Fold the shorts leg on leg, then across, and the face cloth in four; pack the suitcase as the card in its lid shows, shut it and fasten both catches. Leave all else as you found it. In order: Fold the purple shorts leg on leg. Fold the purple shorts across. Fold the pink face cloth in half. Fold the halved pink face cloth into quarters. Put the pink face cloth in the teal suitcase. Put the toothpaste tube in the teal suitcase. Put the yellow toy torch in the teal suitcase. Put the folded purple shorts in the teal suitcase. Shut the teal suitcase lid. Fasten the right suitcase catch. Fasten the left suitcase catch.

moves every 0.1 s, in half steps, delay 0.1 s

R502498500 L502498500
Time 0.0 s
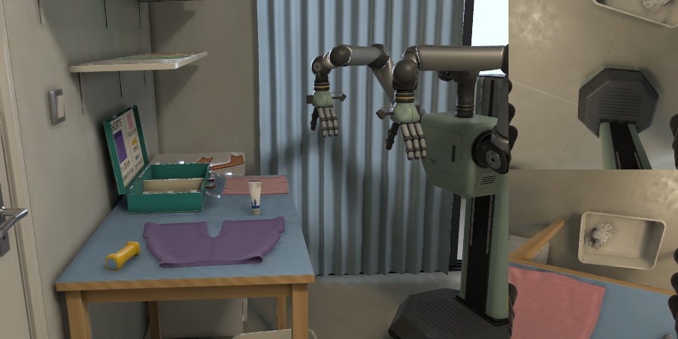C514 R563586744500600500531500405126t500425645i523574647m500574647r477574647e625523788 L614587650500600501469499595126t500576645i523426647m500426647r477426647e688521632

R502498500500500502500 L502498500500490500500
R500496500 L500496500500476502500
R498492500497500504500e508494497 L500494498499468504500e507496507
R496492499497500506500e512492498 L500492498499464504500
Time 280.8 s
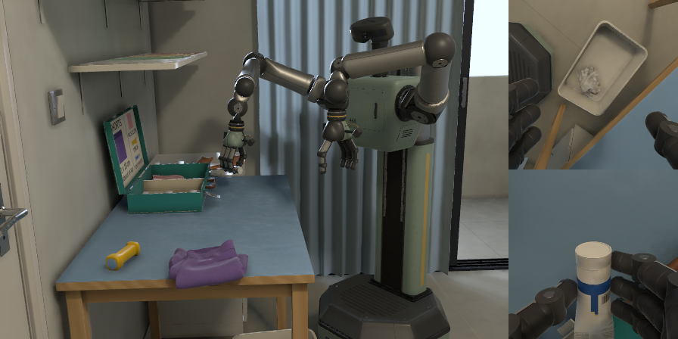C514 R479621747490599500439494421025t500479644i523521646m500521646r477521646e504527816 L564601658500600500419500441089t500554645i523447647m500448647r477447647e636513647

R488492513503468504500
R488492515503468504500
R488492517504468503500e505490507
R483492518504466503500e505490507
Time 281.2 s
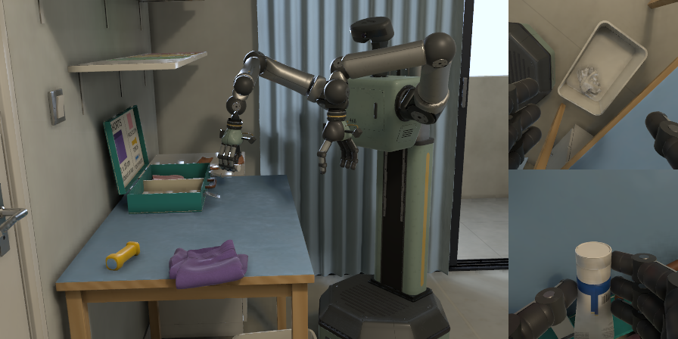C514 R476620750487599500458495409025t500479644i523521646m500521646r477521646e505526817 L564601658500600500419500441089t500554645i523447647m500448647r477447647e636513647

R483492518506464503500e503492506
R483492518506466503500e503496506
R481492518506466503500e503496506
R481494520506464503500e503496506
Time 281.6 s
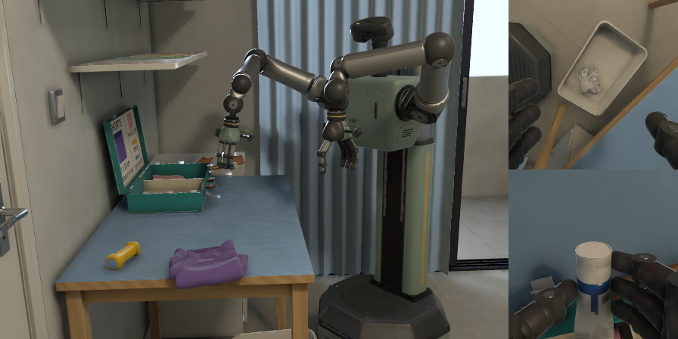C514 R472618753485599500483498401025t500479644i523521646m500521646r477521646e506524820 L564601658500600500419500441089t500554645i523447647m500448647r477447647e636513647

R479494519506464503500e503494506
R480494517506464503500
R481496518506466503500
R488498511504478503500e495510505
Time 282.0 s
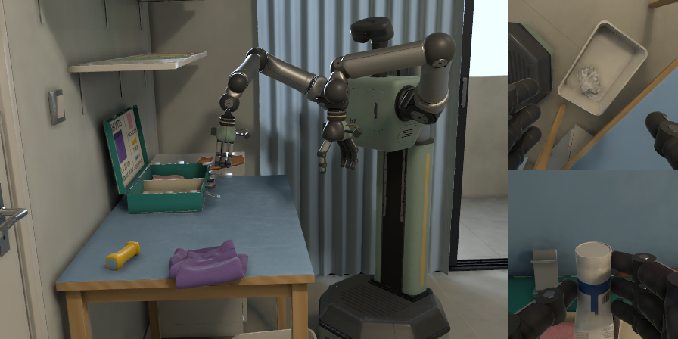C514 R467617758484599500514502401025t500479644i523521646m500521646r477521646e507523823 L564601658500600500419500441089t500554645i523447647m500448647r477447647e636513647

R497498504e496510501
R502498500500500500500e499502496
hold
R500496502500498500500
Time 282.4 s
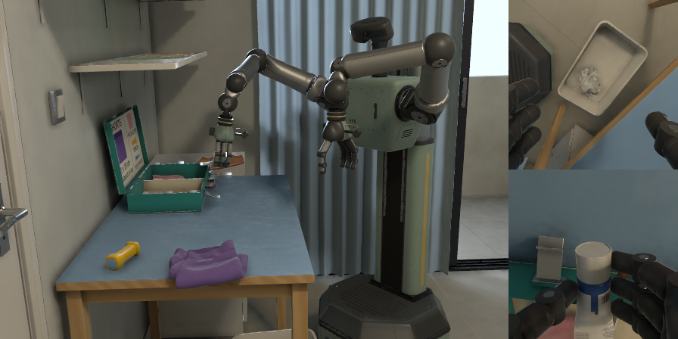C514 R466617759483599500520503402025t500479644i523521646m500521646r477521646e506524823 L563601658500600500419500441089t500554645i523447647m500448647r477447647e636514647

R493498509502486500500
R484496514504472501500e496510503
R480496515506466501500e493516505
R480498515506464501500
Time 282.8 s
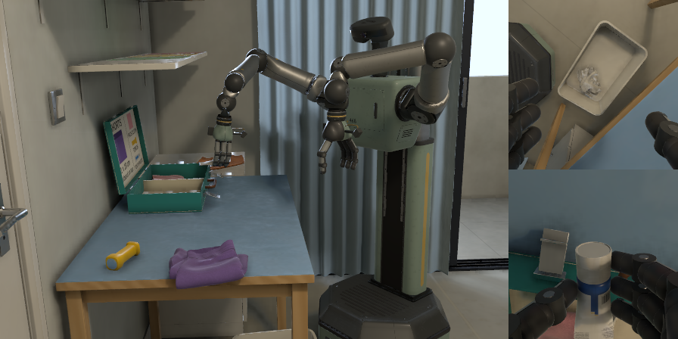C514 R464617760483599500530505405025t500479644i523521646m500521646r477521646e506525824 L564601658500600500419500441089t500554645i523447647m500448647r477447647e636513647

R480498515506464501500
R480498515506464501500
R478498515506464499500
R478498513506464499500
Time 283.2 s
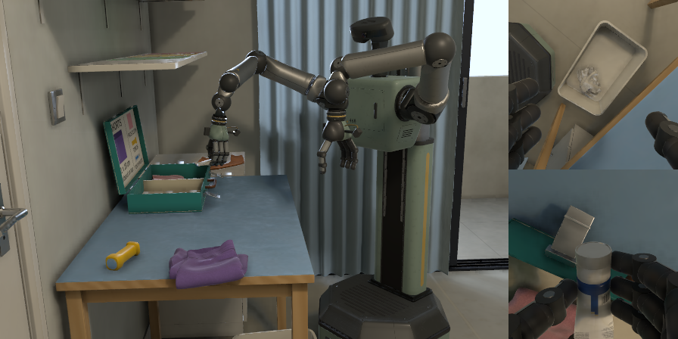C514 R459617763483599500555509417025t500479644i523521646m500521646r477521646e506526826 L564601658500600500419500441089t500554645i523447647m500448647r477447647e636513647

R478498513506464499500e492514497
R478498513506466499500
R480500515506466499500i500493497
R480500513504466499500
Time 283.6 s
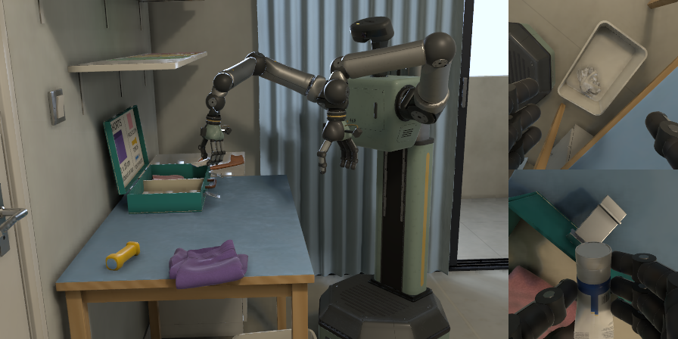C514 R454617766485599500575512435025t500479644i523521646m500521646r477521646e505528826 L563601658500600500419499441089t500554645i523447647m500448647r477447647e636513647

R478498511504468499500
R480500511504470499500e492514487
R479500509504470497500e492516487
R481502510504472497500
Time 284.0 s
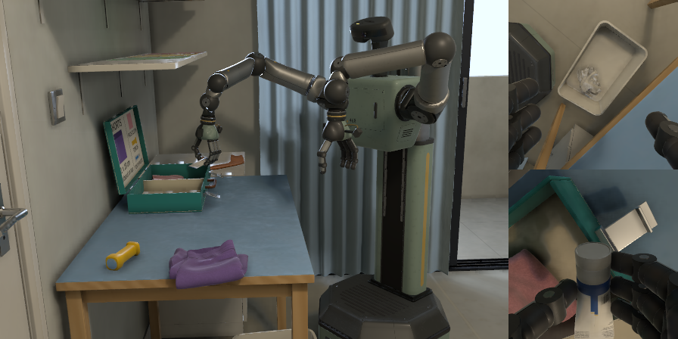C514 R449618769486599500589512455024t500479644i523520646m500521646r477521646e504529825 L564601658500600500419500441089t500554645i523447647m500448647r477447647e636513647

R481500508502474498500
R481500508502476498500
R481502506503478496500
R483504504503480496500
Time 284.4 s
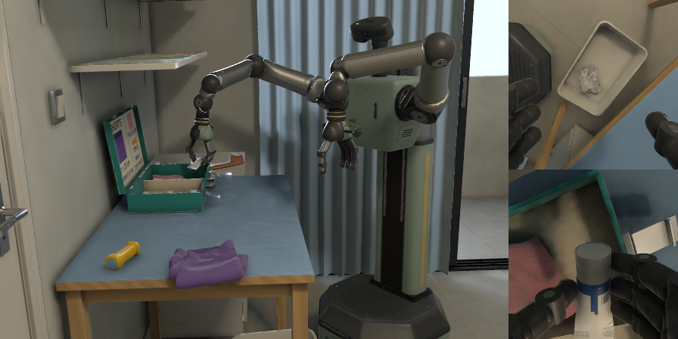C514 R444618771489599500596511474024t500479644i523520646m500521646r477521646e503530822 L563601658500600500419500441089t500554645i523447647m500448647r477447647e636513647

R483508504503480494500e492520473
R483512506501482494500
R483518506501484492500
R485518504501486492500
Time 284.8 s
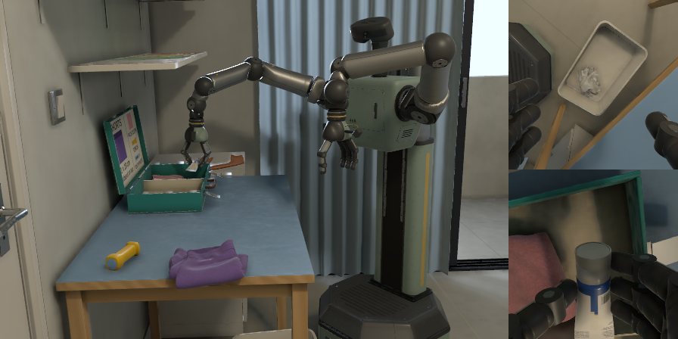C514 R440621772493600500599507489024t500478644i523520646m500521646r477521646e502533818 L564601658500600500419500441089t500554645i523447647m500448647r477447647e636514647

R486518502501488492500
R488516500501490494500
R494508501501492496500
hold
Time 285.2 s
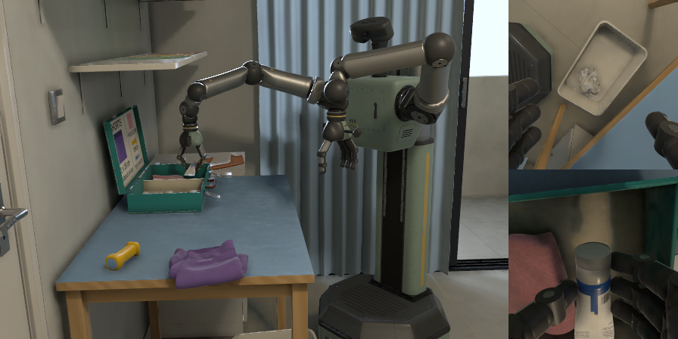C514 R436625772500600500600500498024t500478644i523520645m500521646r477521646e500537809 L563601658500600500419500441089t500554645i523447647m500448647r477447647e636513647

R504498501
R504498501
hold
hold
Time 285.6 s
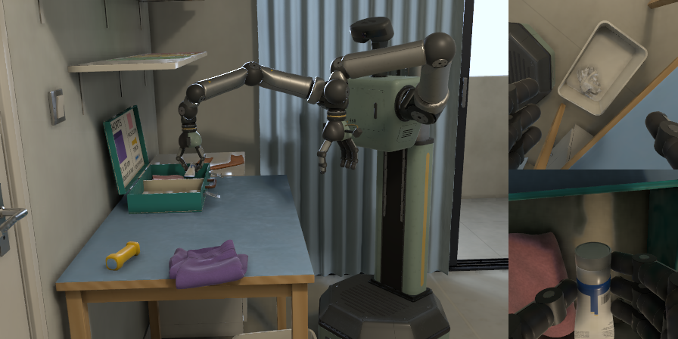C514 R436626772500600500600500500024t500478644i523520645m500521646r477521646e500537809 L564601658500600500419500441089t500554645i523447647m500448647r477447647e637513647

R504504501
R504510501
R502516500500500498500
R502518500
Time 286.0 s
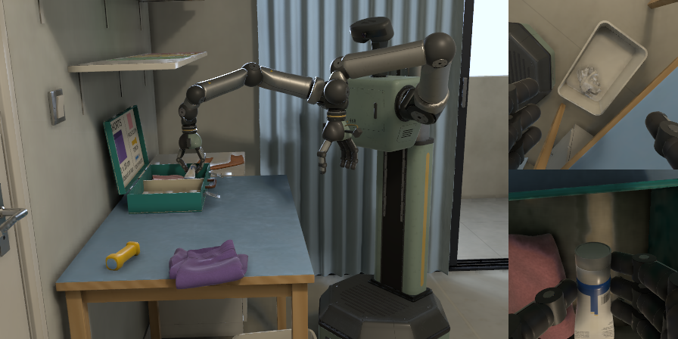C514 R436628772500600500600500500024t500478644i523520645m500521646r477521646e500538809 L564601658500600500419500441089t500554645i523447647m500448647r477447647e637513647

R502520500500500498500
R504520503498500498500
R502518500498500498500e493528489
R502518500
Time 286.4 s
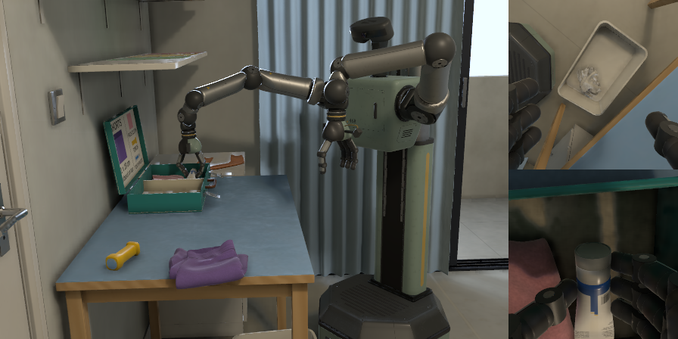C514 R436632772502600500600498500024t500478644i523520645m500521646r477521646e499541807 L563601658500600500419500441089t500554645i523447647m500448647r477447647e637513647

R504518501
R504512503500500498500
R504506501
R502500500
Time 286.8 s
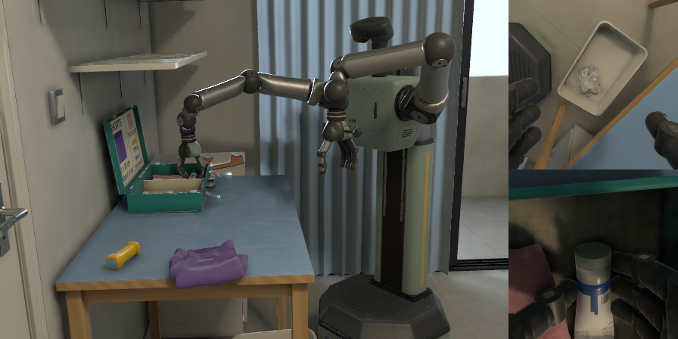C514 R436636773504600500600496500024t500478644i523520645m500521646r477521646e498545807 L563601658500600500419500441089t500554645i523447647m500448647r477447647e636513647

hold
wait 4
R506496501
hold
hold
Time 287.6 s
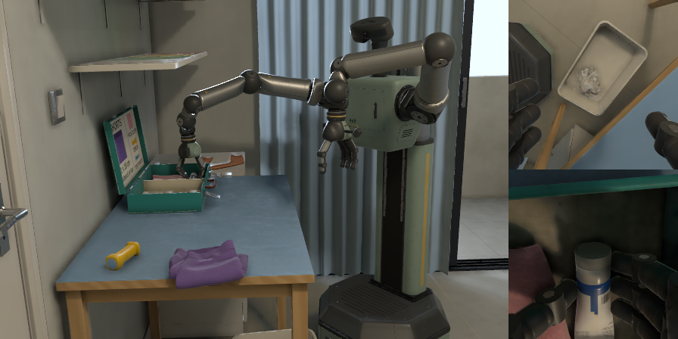C514 R436636772504600500600496500024t500478644i523520645m500521646r477521646e498545806 L563601658500600500419500441089t500554645i523447647m500448647r477447647e637513647

hold
R502500500
R502502500
hold
hold
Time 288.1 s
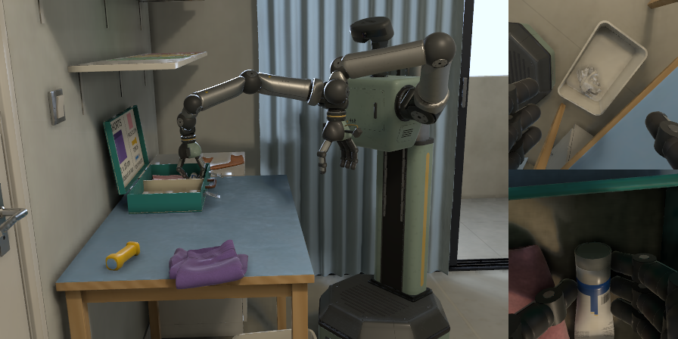C514 R436637772504600500600496500024t500478644i523520645m500521646r477521646e498545806 L563601658500600500419500441089t500554645i523447647m500448647r477447647e636513647

hold
R504500503
R504502503
R504502501
hold
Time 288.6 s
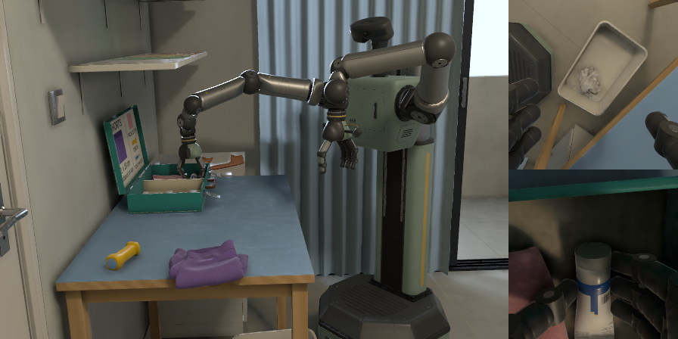C514 R436637773504600500600496500024t500478644i523520646m500521646r477521646e498546807 L563601658500600500419500441089t500554645i523447647m500448647r477447647e636513647

hold
R502500500
R502502500
hold
hold
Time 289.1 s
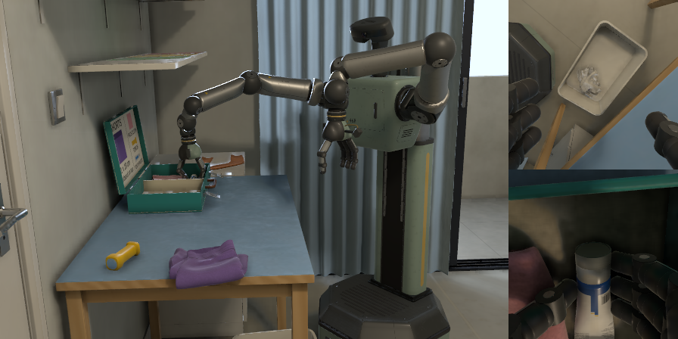C514 R436638772504600500600496500024t500479644i523521646m500521646r477521646e498546806 L564601658500600500419500441089t500554645i523447647m500448647r477447647e636513647

R502498500i500494499
R500498500t500509497i500497499m500496498r500496499
Rt500500499i500502500m500501499r500501500
R502498502t500494501i500505501m500505501r500505501
Rt500493501i500505501m500505501r500505501
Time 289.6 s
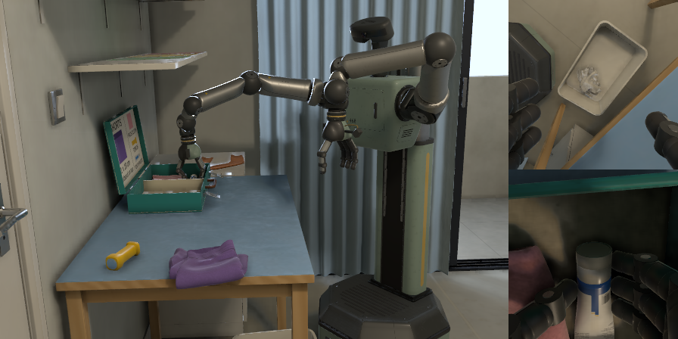C514 R436638772504600500600496500027t500478644i523522646m500523646r477522646e498546806 L563601658500600500419500441089t500554645i523447647m500448647r477447647e636513647

Rt500493501
hold
hold
hold
hold
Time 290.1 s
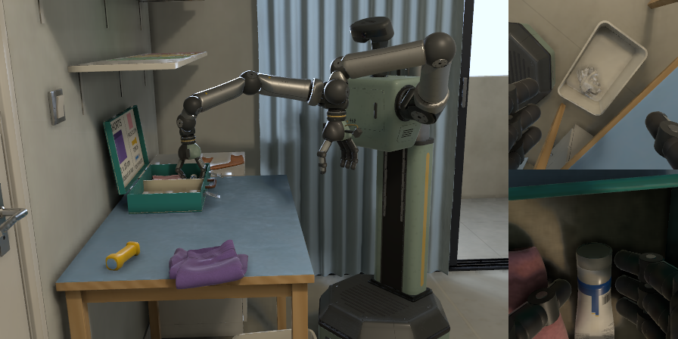C514 R436638773504600500600496500037t500472645i523526647m500527647r477526647e498546806 L564601658500600500419500441089t500554645i523447647m500448647r477447647e636513647

R504488501500502502500
R504478501497504504500
R504474501t500500501
R504474501497502504500t500501500
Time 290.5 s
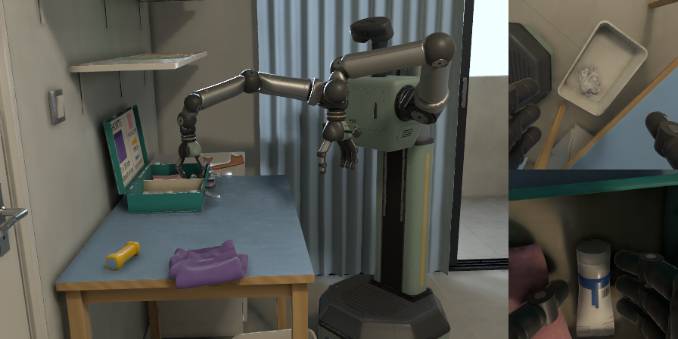C514 R436634773502600499600498498038t500470645i523526647m500527647r477527647e499544809 L563601658500600500419500441089t500554645i523447647m500448647r477447647e636513647

R506476501497504504500
R506478501496506503500
R504486497494514501500
R503496494492526499500
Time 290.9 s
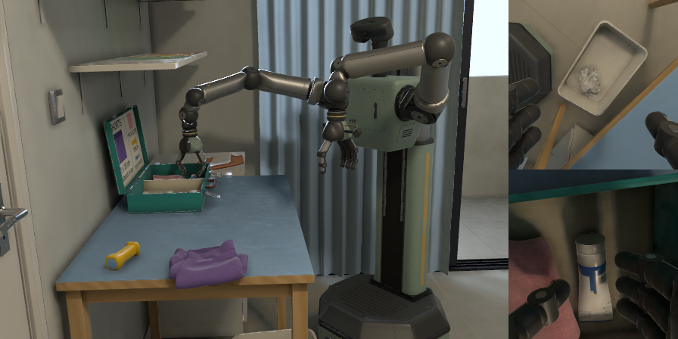C514 R436630772500600496600500495037t500471645i523527647m500527647r477527647e499542812 L564601658500600500419500441089t500554645i523447647m500448647r477447647e636513647

R503500492490532499500
R503500492490532501500t500499500i500501500r500501500
R503498492490532501500
R503498494490532499500i500501500m500501500r500501500
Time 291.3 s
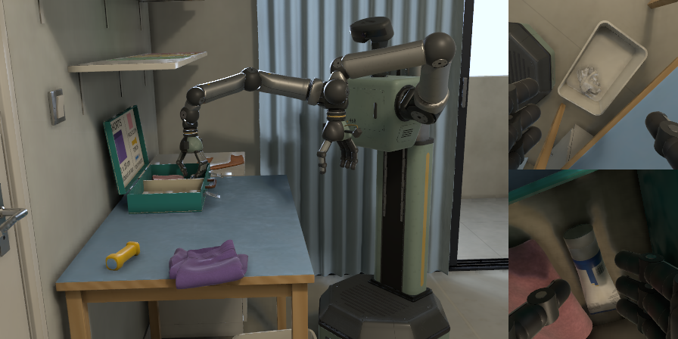C514 R436631770499599489596498472038t500471645i523527647m500527647r477527647e499543817 L563601658500600500419500441089t500554645i523447647m500448647r477447647e636513647

R501498494490530497500
R501498492490530497500t500499500i500501500m500502500r500501500
R501498494490532497500
R501498494488532496500i500501500r500501500
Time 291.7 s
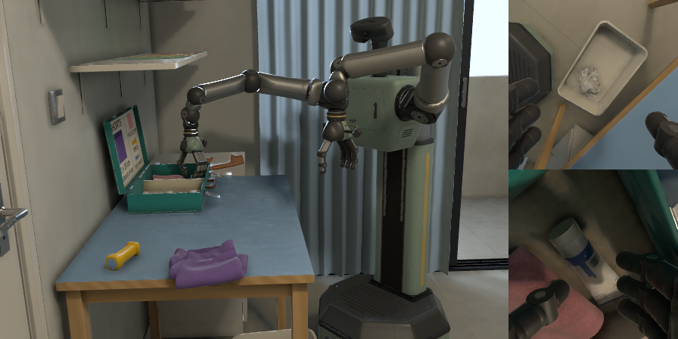C514 R436631769497598483587494450040t500470645i523528647m500528647r477528647e499546822 L563601658500600500419500441089t500554645i523447647m500448647r477447647e636513647

R499496494488530496500
R499498494491530495500t500499500i500501500r500501500
R499498494491530495500
R499496494489532494500t500499500
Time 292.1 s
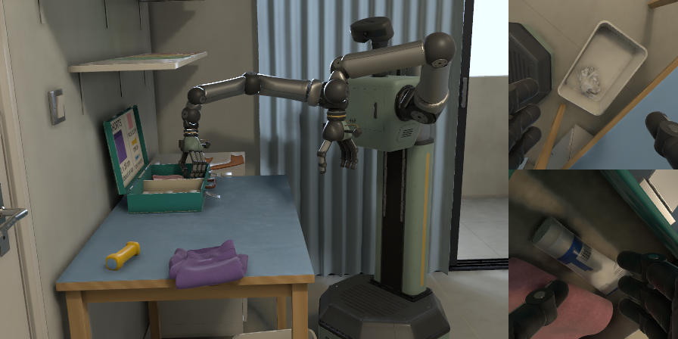C514 R435631767496597476572486432041t500470645i523529647m500529647r477529647e499548826 L563601658500600500419500441089t500554645i523447647m500448647r477447647e636513647

R499498496489530492500
R497500496489530490500t500499500i500501500m500501500r500501500
R497500496489528490500
R497502496489528490500t500499500
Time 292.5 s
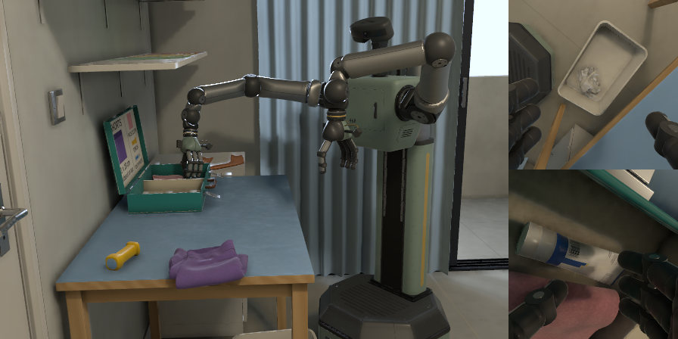C514 R434631766495595469554476419042t500469645i523529647m500529647r477529647e499551829 L563601658500600500419500441089t500554645i523447647m500448647r477447647e636513647

R496502497489530490500
R496500497489530490500t500499500i500501500m500501500r500501500
R496502497489528488500
R496502497489528488500
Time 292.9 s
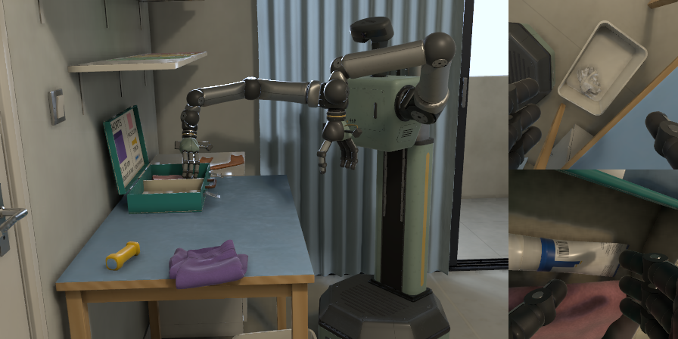C514 R432632765495593463533466412043t500468645i523530647m500530647r477530647e499554832 L563601658500600500419500441089t500554645i523447647m500448647r477447647e636513647

R496502497487528488500
R496500499487528488500t500499500i500501500m500501500r500501500
R494502501490528487500
R494502499490524487500e496506499
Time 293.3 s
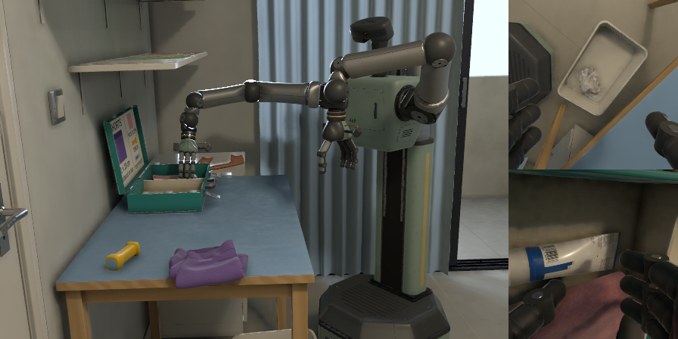C514 R431632765495589455507456411045t500468645i523531647m500531647r477531647e499558834 L563601658500600500419500441089t500554645i523447647m500448647r477447647e636513647

R498500500493516491500
R502496500
hold
hold
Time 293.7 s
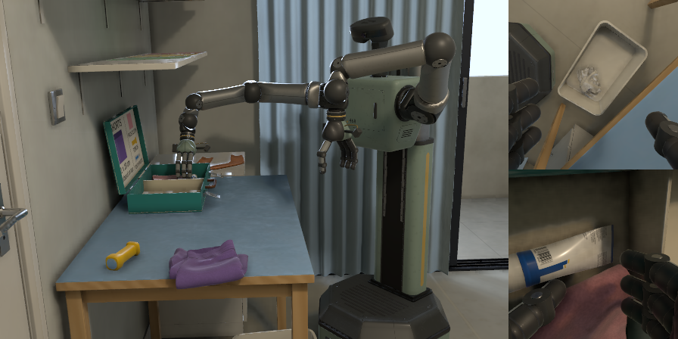C514 R430633765495588453499453412045t500468645i523531647m500531647r477531647e500558834 L563601658500600500419500441089t500554645i523447647m500448647r477447647e636513647

R506498499
R510498499
R514498500
R516498502
